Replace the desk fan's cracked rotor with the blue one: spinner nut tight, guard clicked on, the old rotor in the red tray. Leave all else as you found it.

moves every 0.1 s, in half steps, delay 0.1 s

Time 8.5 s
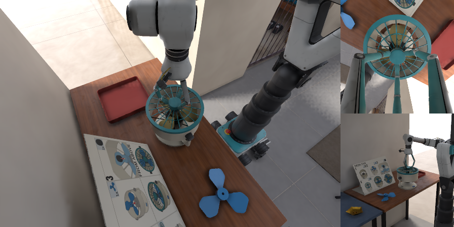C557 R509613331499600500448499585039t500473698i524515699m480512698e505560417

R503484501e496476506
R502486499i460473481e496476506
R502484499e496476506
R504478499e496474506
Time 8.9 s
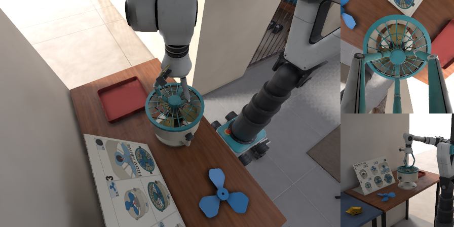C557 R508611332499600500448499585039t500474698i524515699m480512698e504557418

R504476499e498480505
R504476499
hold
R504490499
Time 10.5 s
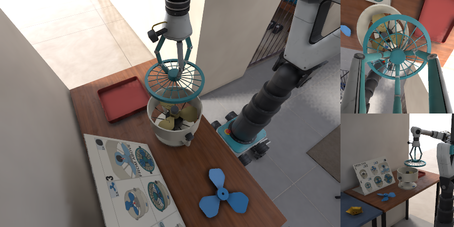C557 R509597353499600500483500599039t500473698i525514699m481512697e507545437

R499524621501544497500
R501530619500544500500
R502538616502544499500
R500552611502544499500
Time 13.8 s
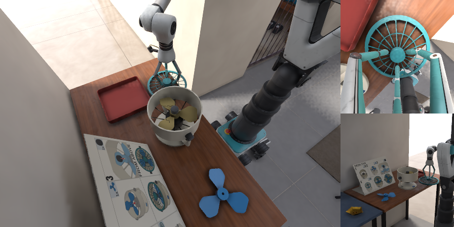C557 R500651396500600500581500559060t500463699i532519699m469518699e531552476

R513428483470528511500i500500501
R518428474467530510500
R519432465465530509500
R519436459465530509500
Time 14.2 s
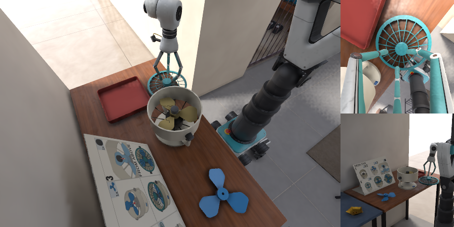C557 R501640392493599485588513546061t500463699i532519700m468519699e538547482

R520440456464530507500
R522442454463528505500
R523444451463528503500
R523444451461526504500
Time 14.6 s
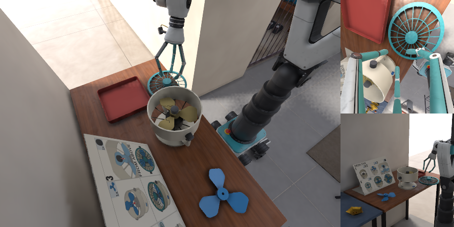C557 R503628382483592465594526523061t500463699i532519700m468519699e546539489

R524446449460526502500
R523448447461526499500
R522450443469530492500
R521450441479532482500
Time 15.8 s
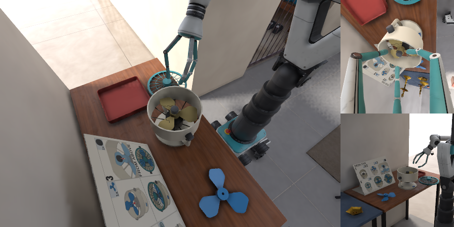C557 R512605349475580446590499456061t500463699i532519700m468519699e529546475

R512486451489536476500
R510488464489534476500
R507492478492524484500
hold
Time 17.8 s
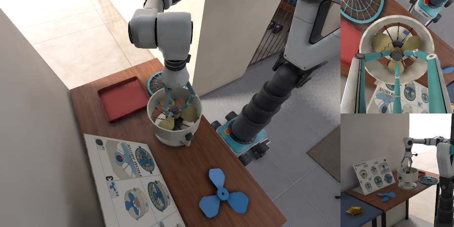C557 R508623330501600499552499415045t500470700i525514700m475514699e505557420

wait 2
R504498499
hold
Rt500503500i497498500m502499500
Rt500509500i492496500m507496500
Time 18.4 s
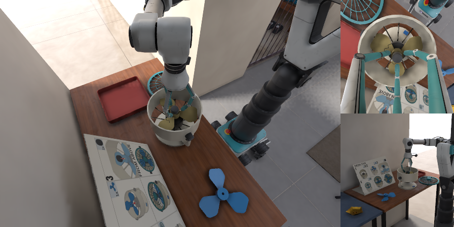C557 R508624331500600499552499415045t500470700i525514700m475514699e505558419

Rt500512500i490495500m510494500
Rt500506498i492496497m507496498
Rt500512496i484491494m516491494
Rt500519493i476486490m524486490
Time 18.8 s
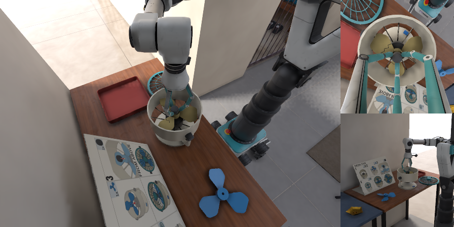C557 R508624331500600499552499415028t500479700i517510700m482510700e505558419

Rt500520493i475485489m526485489
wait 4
R504492499
hold
R504490499
hold
hold
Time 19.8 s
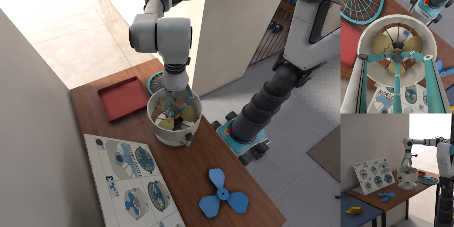C557 R508624331500600500552499415025t500481698i516509699m484509699e505558419

R504492499500494500500
R504494499500488500500
R504496499500478500500
R504498499500472500500
R504498499500466500500
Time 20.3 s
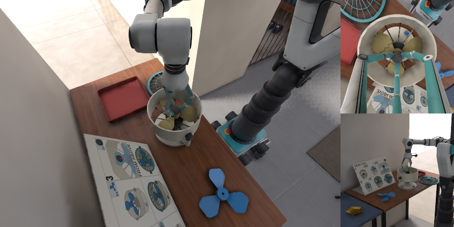C557 R508624331501600500559499420025t500481698i515510699m483508699e505558419

R504498499500462500500t500518494i478483489m527489489e499490503
R502498499501460502500
R502498499501460502500i480481490m529493489
R502496499500460500500i482479490m530494489
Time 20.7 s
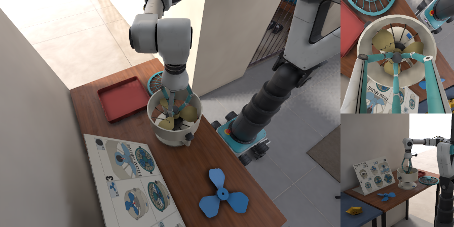C557 R508625331500600500576500435024t500481698i512512698m481505698e504556419

R502496499500458500500i483477490m530496490
R502496499500458500500i483476490m531498490
R504496499500458500500i484474490m531500490
R504496499502460499500
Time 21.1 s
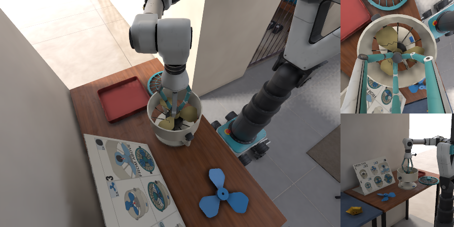C557 R508625330500600500589499455024t500481698i512513698m481504698e504556419

R504496499502462499500i484473490m532501490
R504496501501472502500
Ri476480489m524494491
Ri472484489m519491492
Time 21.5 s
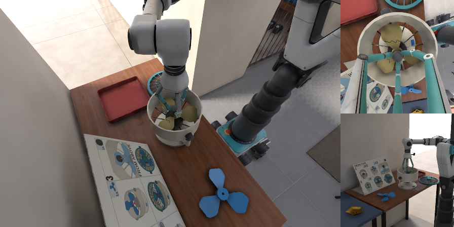C557 R508625329501600500596499473024t500481698i521506699m489511698e504556418

Ri471486489m518490492
hold
hold
R506498506502482499500t500517495i473486489m518492492
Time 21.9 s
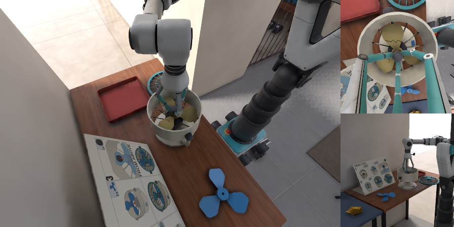C557 R508625330500600500597500475024t500481698i520507699m488510698e504556419

R506498504502458499500t500515496i475488491m516493494
R506498504500422500500t500514496i477488491m515494494
R506498504500392500500t500513496i480487492
R506498504500374500500t500512497i481487493m516496495
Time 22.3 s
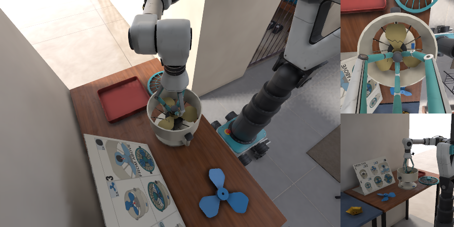C557 R508625330500600500600500506024t500481698i518509699m486509698e504555419

R503498503500366500500i482487493m516496495
R503498503500366500500t500511497m515497495
R503498501500364500500i482488493
R503498501501364502500m514497495e498486501
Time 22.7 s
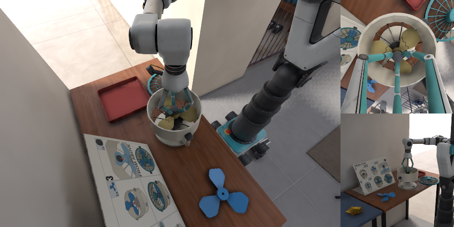C557 R508624330501600500573499569025t500481699i518509699m486509698e504554419

R502498499501364502500
R502498499498366501500t501509497i485489494m512497496
R502498499500366500500t501510497i483487494m514496496
R502498499500364500500t501509497
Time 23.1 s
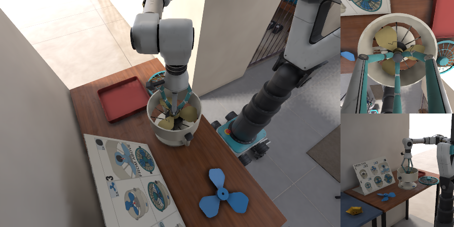C557 R508625331500600501499499600025t500482698i518510699m485509698e504552419

R501498497500364500500
R501498497499364498500t501509497
R501498497499364498500
R503498497499364498500e499490504
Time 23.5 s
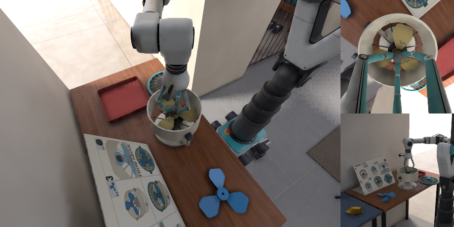C557 R508624331499600500426499567025t500482698i518510699m485509699e503551419

R503498497500364500500
R505498496500366500500
R505498496500364500500
R505498496499364498500
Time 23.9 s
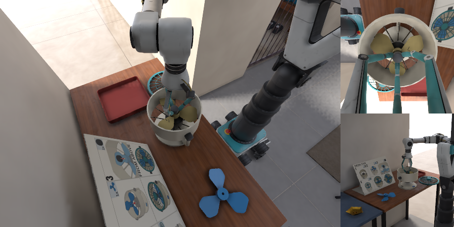C557 R508624331499600500402499481025t500482698i517510699m485509699e503549419

R505498496499364498500t501509498m514497496
R507498495499364498500
R507498495500372500500
R508498497500410500500
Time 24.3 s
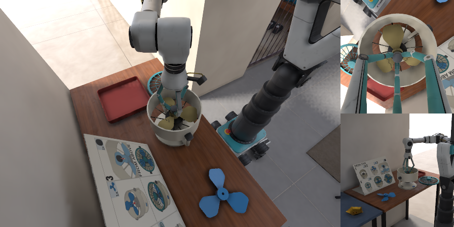C557 R507624331500600499448499415025t500481699i517510699m484509699e503549419

hold
hold
hold
hold
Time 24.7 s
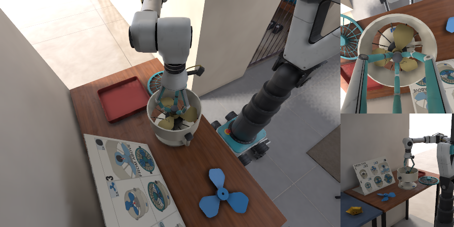C557 R507624331500600499475499403025t500481699i517510699m484509699e503548419

R504498499500500500500
Rt501510497m514499495
hold
hold
R502498499500500500500
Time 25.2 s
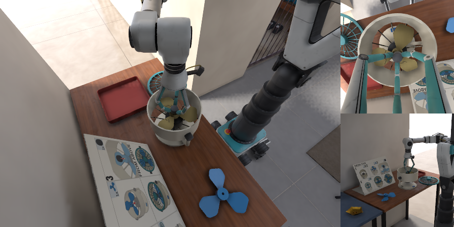C557 R507624331500600499475499403025t500481699i517510699m485509698e503548419

hold
hold
hold
R504498499t501509497i484488494m512499497
R506498498500504500500t500504499i492494498m506499499
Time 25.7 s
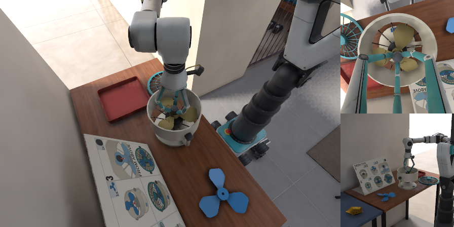C557 R507624331500600499475499403025t500481699i518509699m485509698e503548420

R510498498502516499500t500499500i500500501m499500500
R510498498502554499500i501501500
R508498497500594500500t500499500i501501500m499501500
R506498498500622500500t500498500i502501500
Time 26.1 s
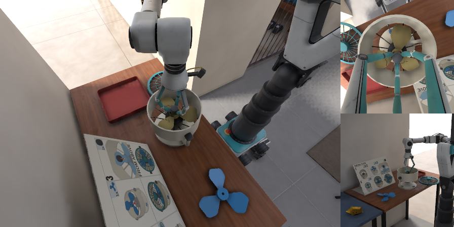C557 R508624331500600500457500410029t500479699i518510700m482511699e503549419

R504498501500634500500t500498500i503501500m499500499
R503498501500636500500
R503496501500638500500m500498499
R502496499500638500500e501502502
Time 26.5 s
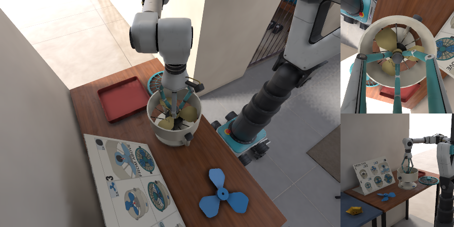C557 R508624331500600500402500478034t500477699i522511700m481512698e503551419

R502496499500638500500
R502496499501636502500
R502496499501636502500
R502498499500636500500
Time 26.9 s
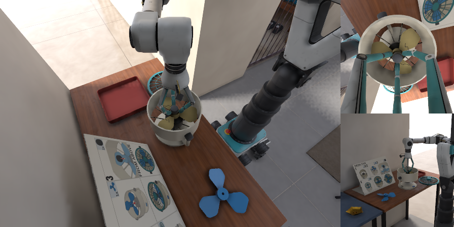C557 R508624331500600500413500549033t500477699i522511700m481511698e503551419

R502498499500638500500
R502498499500638500500
R504496499500638500500i500501500m499500501
R504496499500636500500t500499500m498501501
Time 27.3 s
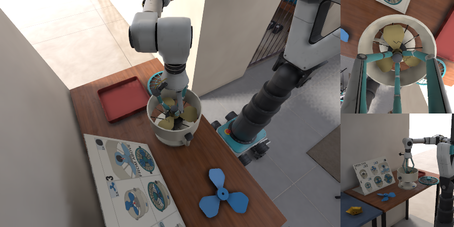C557 R508624331500600500478500598033t500477699i522511700m481511698e504553419

R502496499500636500500e501504504
R502498499501636502500t500498501m498501501
R502496499501638502500
R504498499500638500500
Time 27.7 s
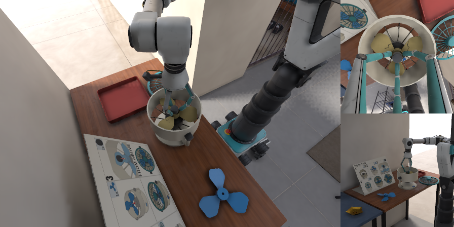C557 R508624331500600500557500582037t500475699i521512700m479512699e504554419

R502496499500638500500
R502498499500636500500
R502498499502636499500
R504496499500636500500
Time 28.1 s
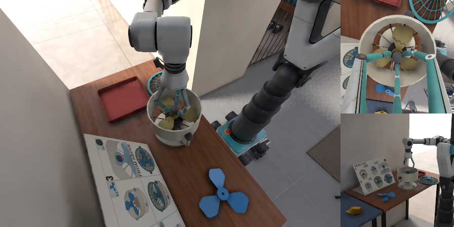C557 R508624331500600500599500512037t500474700i521512700m478513700e504556419

R502496499500638500500e501506504
R503496501500638500500
R502496499500630500500
R502498499500590500500
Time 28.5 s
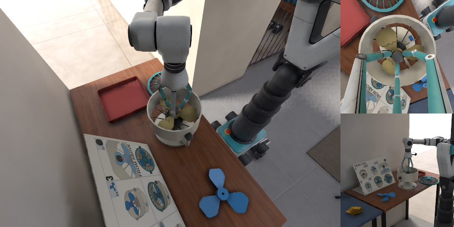C557 R508623331500600500576500434037t500474700i521512700m478513700e504557419

R504498499500546500500
hold
hold
hold
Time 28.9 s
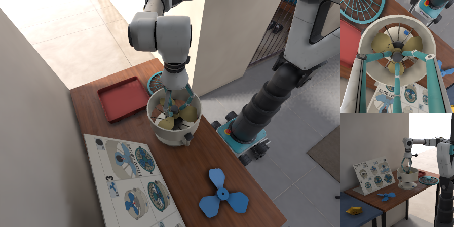C557 R508623331500600500553499415037t500474700i521512700m478513700e505558419

hold
hold
R502500499
hold
hold
R502500499
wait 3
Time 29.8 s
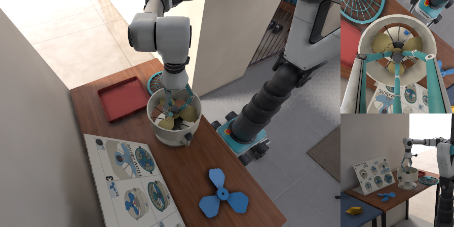C557 R508624331500600500553499415037t500474700i521512700m478513700e505559419

Rt500506500i495498500m505497500
hold
Rt500506500i496498500m505497500
Rt500503499i497498499m503498499
Rt500506498i491495497m508496497
Rt500509496i487492495m512493495
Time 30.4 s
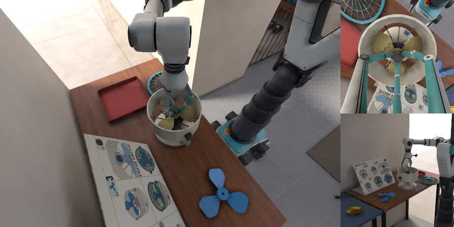C557 R508624331500600500553499415027t500481700i518511700m483510699e505559419

R502496499500474500500t500509497
R504496499500430500500i488493496m511494496
R502494499500392500500
R502494499500372500500m511495496
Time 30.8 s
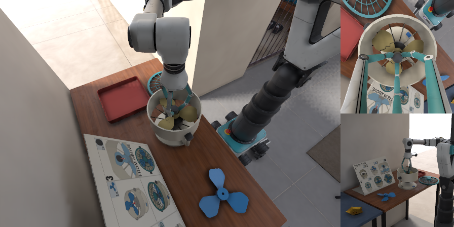C557 R508624331501600500572499430026t500481699i517511699m483509699e505559419

R502494499501364502500i489492496
R504494499501362502500
R504496501501362502500e498484505
R503496501500364500500
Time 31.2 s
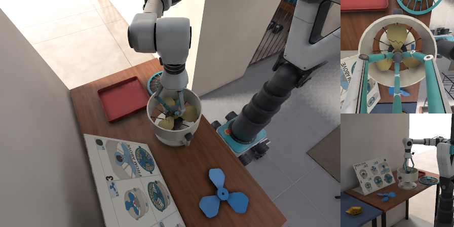C557 R508624331500600500599500515026t500482699i517511699m483509699e504556419

R503494501500364500500m513496496
R503494501500364500500t500509497i488490495m515495495
R503494501500362500500t500510497i487489495m517494495
R503494501500362500500t500512497i485488494m518493494
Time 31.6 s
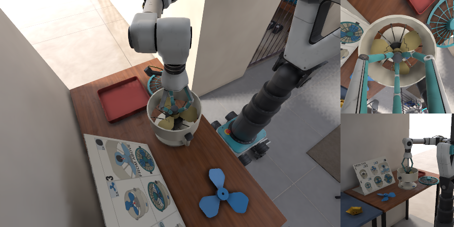C557 R508624331500600500564500577025t500482699i516511699m483509699e504555419

R503494501500362500500t500512496
R500494500500364500500
R500494500500364500500
R500494500498362501500e499486509
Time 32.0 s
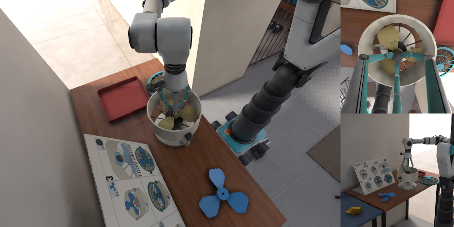C557 R508624331500600501485499599025t500481699i516510699m483509699e504553419

R500494500498362501500
R500494500498362501500
R500494500500364500500
R500494500500364500500
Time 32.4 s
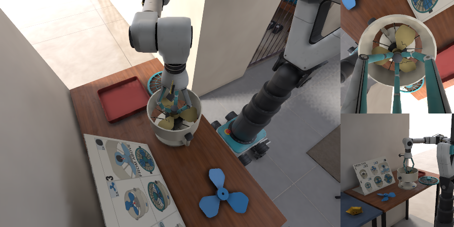C557 R508624331500600500416500555025t500481699i517510699m483509699e504551419

R499494498500364500500
R501494497498362501500
R501494497498362501500
R502494499498362501500e499488504
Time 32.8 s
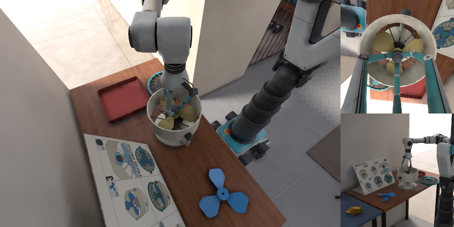C557 R508624331500600500406500465025t500481699i517509699m484509699e503550420

R501494497500364500500
R501494497500364500500
R502494499500388500500
R504494499500432500500i483491493m517495494
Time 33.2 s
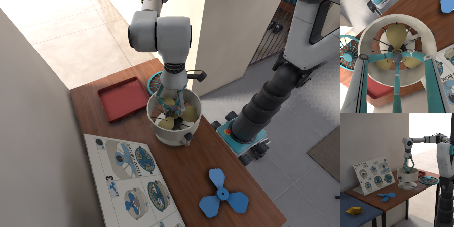C557 R507624331500600500453500412025t500481699i517509699m484509699e503549420

hold
hold
hold
hold
R504494499500504500500t500506498i491495497m508497497
